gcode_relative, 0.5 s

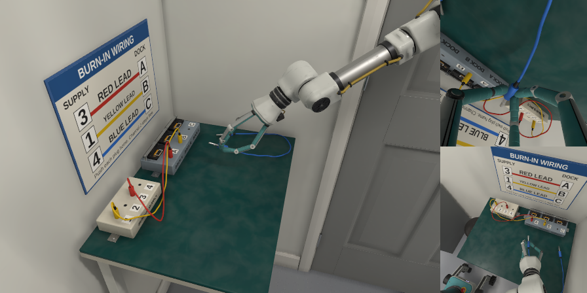R 522 -438 95, 66 26 -71, -35 94 3, 7, tips 0 -16 199, 5 5 197, -5 4 197. Base. Camera 319 288 669, 22 -76 -60, -96 -28 0

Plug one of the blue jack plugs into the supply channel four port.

G91 G1 X27.6 Y48.7 Z26.3 A25.4 B11.6 C-29.3 S9.0
M100 (thumb) 0.0 1.1 -0.8
M100 (middle) -1.0 0.6 0.8
